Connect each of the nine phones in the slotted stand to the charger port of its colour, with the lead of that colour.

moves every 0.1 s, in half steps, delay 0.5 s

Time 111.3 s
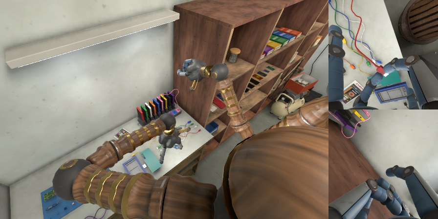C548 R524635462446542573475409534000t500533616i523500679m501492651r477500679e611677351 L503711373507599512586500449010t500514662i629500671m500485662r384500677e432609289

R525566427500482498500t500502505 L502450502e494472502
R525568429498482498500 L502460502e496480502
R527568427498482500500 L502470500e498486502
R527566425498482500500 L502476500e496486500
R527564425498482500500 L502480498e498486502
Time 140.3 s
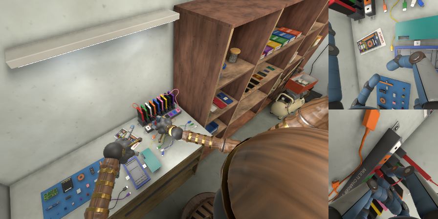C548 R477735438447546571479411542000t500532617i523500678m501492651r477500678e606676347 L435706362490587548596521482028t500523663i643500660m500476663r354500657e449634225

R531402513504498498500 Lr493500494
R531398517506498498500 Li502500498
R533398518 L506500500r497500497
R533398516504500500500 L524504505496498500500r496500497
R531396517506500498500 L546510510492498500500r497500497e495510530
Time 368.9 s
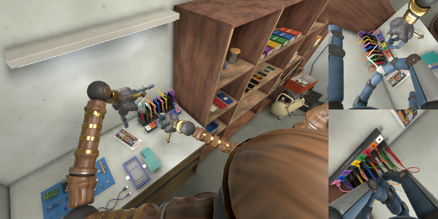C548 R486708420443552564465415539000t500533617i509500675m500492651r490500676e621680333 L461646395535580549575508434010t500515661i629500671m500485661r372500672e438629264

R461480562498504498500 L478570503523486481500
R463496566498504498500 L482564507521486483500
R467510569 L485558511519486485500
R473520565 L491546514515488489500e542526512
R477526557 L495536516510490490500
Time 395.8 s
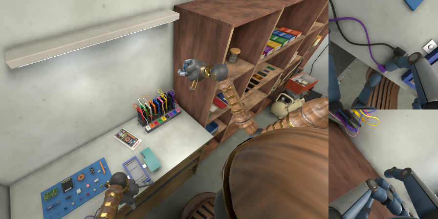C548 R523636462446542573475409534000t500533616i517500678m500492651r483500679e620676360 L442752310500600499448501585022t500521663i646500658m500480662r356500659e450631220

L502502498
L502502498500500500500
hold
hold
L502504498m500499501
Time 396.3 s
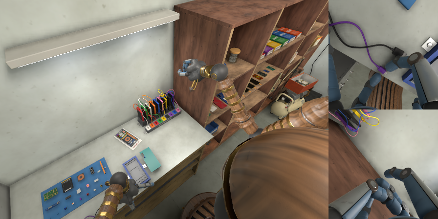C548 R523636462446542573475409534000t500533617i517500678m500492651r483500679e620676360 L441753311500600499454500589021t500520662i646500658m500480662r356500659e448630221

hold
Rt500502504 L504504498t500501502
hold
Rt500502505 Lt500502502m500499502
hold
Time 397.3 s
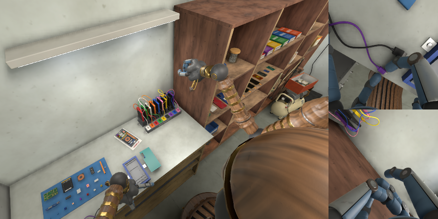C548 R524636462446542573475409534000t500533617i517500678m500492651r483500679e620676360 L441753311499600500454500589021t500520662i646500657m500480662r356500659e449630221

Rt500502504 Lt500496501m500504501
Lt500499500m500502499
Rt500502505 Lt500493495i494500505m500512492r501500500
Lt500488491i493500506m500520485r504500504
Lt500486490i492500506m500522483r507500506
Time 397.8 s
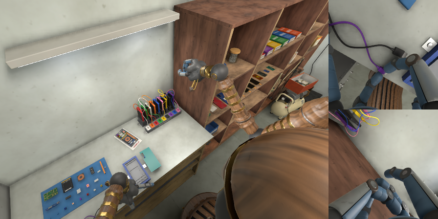C548 R524636462446542573475409534000t500533617i517500678m500492651r483500679e620676361 L441753311499600500454500589010t500515662i646500657m500485662r357500660e448630221

Li492500506m500521483r507500506
Li492500506r508500506
Li492500506r508500506
Lr507501505
Rt500502504
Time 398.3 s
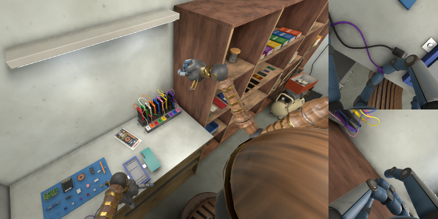C548 R524636462446542573475409534000t500533616i517500678m500492651r483500679e620676361 L441753311499600499454500589006t500513661i644500659m500487661r360500663e448630221

hold
Rt500502505
hold
hold
L502490500500496498500
L500474500500492500500
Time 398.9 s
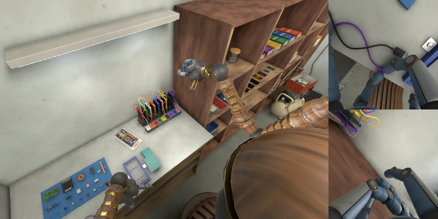C548 R524636462446542573475409534000t500533617i517500678m500492651r483500679e620676361 L441753311499600499455500589006t500512662i641500661m500487662r368497669e448630221

L498452504500488500500i492500506m500522482r502503501
L496434504500482500500i492500505e497486484
Rt500502504 L490418504500468500500i492500505r502501501
L488408507500456500500t500486489i492500505r504500502
Rt500502505 L483402511500450500500i492500505r505500503
L481400513500446500500i491500505r505500503e502496492
L481398511500444500500i491500504r505500502e502498494
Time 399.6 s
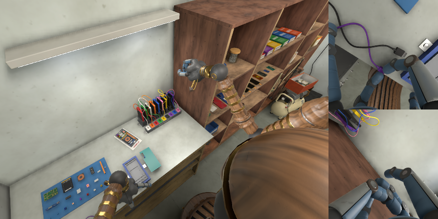C548 R523636462446542573475409534000t500533617i517500678m500492651r483500679e620676361 L441748311499600499451500587006t500512662i634500666m500487662r371499671e448628220

L481398511500444498500
L481398513500444498500
L481398511498444500500r504500502
L483400511500446500500r505500502
Rt500502504 L485404511500450500500
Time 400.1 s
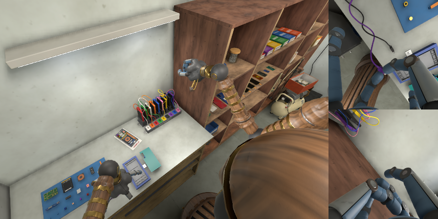C548 R524636462446542573475409534000t500533617i517500678m500492651r483500679e620676361 L436723313499600499420499560005t500512662i622500674m500487662r376500674e448625214

L490416510500462500500
Rt500502505 L494430506498474498500
L498444502e477470511
L502454502500496500500e470450503
L504464500e476458501
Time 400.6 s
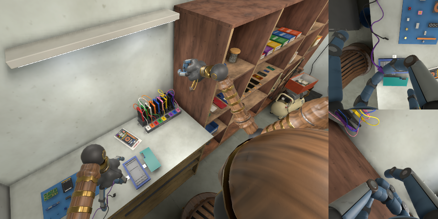C548 R523636462446542573475409534000t500533617i517500678m500492651r483500679e620676361 L430695316500600500401500512005t500512662i616500676m500487662r382500676e447623213

L504472498
L504478498
L504482500
Rt500502504 L502488500
Re492498498
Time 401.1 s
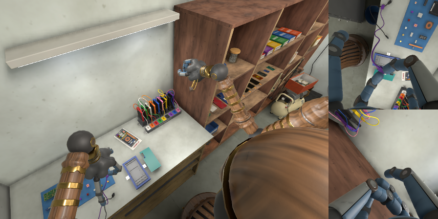C548 R523636462446542573475409534000t500533616i517500678m500492651r483500679e620676361 L428677318500600500400500490005t500512662i616500676m500487662r385500677e442616215

Rt500502505
Re488500493
hold
Re488500493
hold
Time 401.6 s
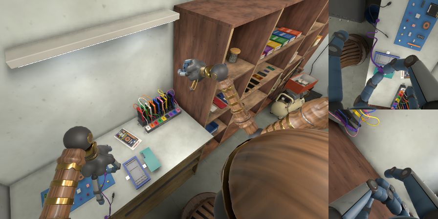C548 R524636462446542573475409534000t500533617i517500678m500492651r483500679e620676361 L428672318500600500401500490005t500512662i616500676m500487662r385500677e440613215

R502502492e490500490 L504496500
R501510476500498500500 L504490500
R494522452500494500500t500502504 L504482498
R491536428500490500500 L504480498e488478503
R488544411500488500500t500502505 L504480498e484466503
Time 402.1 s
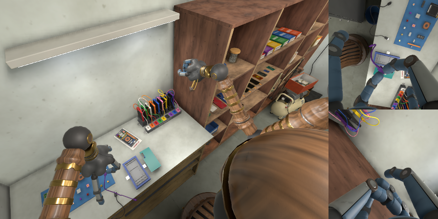C548 R524636462446542573475409534000t500533616i517500678m500492651r483500679e618676358 L428672318500600500401500490005t500512662i616500676m500487662r385500677e441612215

R486548405500488500500 L502480498e484464503
R486548405498488500500 L504478500e486468503
R486548407498488498500 L504474502e488474507
R486548407500488498500 L504466502
R486548407500486500500 L504456500
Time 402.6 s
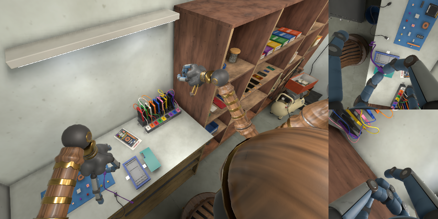C548 R522641452443543570473410533000t500533617i517500678m500492651r483500679e619679348 L428669318500600500401500490005t500512662i616500676m500487662r385500677e439610215

R486548405498486500500 L504448498
R486548407498488500500t500502504 L502454498e484448503
R486548407500488500500 L504466500e482436503
R486546409500486500500t500502505 L508482504e488462507
R486546409498486498500e542484458 L514492509e494494510
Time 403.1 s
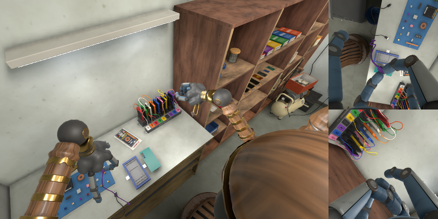C548 R517654426436544563468410530000t500533617i517500678m500492651r483500679e628680324 L428663318500600500401500490005t500512662i616500676m500487662r385500677e436602215

R486546411498488498500e545484470 L521496513
R486546411498488500500e545486474 L527496517
R488546409498488500500e545488482 L537496524
R486548407500488500500e541488484 L543494530
R486548405500486500500e533486477 L550492536
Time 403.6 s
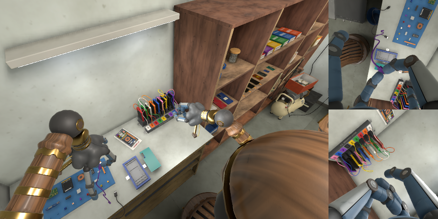C548 R512667400429544555465410526000t500533617i517500678m500492651r483500679e640676303 L428653318500600499401500490005t500512662i616500676m500487662r385500677e433591215

R486548407498486500500t500502504e530490491 L556492541
R484546407498486500500e530494505 L560494543
R484548405498486498500t500502505e527498515 L560494543
R486548405498488498500e523502523 L560492543
R484548409500488500500e517506531 L558492541
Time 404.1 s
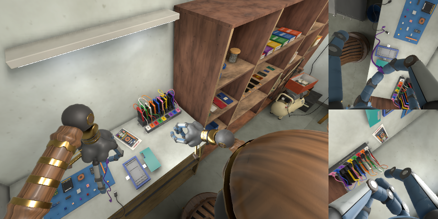C548 R508681374424545546461411523000t500533617i517500678m500492651r483500679e652672296 L436652324500600500401500490005t500512662i616500676m500487662r385500677e431592221

R474550415500490500500e497510528 L552492536
R461550422498492500500e476518535 L545494532e488476548
R445552433e454522534 L537496526e486456539
R436552445 L529496519e491468530
R446544458500498500500t500502504 L521494513
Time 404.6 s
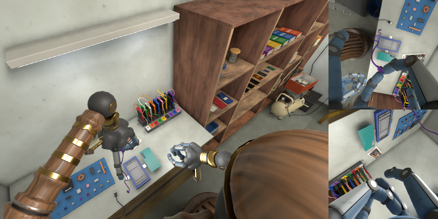C548 R503694348419547536457412519000t500533617i517500678m500492651r483500679e660670297 L451651336500600499401500490005t500512662i616500676m500487662r385500677e426593236

R463532470 L516496509
R485514483t500502505 L512496505
R498502496
hold
hold
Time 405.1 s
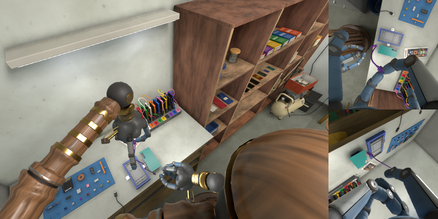C548 R490709328417547532456412517000t500533617i517500678m500492651r483500679e652674304 L462650344500600499401500490005t500512662i616500676m500487662r385500677e423587249

hold
hold
R502496498
R502496496t500502504
hold
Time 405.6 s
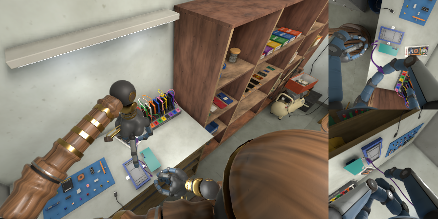C548 R484713324417547531456412516000t500533616i517500679m500492651r483500679e647676305 L464649345500600500401500490005t500512662i616500676m500487662r385500677e423587251

R502498500t500502505
hold
hold
hold
hold
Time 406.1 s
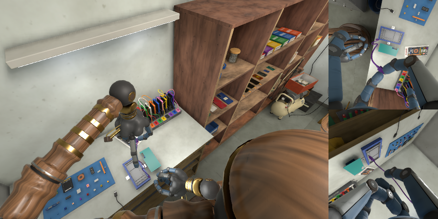C548 R484713323417547531456412517000t500533617i517500679m500492651r483500679e647676306 L463649345500600500401500490005t500512662i616500676m500487662r385500677e423587251

hold
hold
Rt500502504
hold
Rt500502505
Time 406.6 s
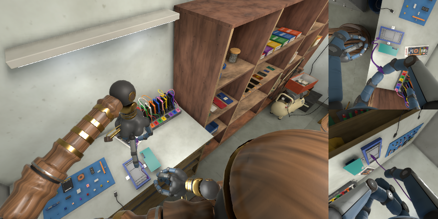C548 R484713323417547531456412517000t500533616i517500679m500492651r483500679e647676306 L463649345500600500401500490005t500512662i616500676m500487662r385500677e423587251

hold
hold
hold
hold
hold
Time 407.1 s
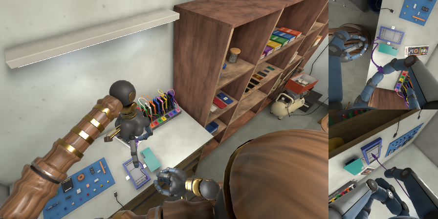C548 R484713323417547531456412517000t500533617i517500679m500492651r483500679e647676306 L463649345500600500401500490005t500512662i616500676m500487662r385500677e423587251

hold
Rt500502504
hold
Rt500502505
hold
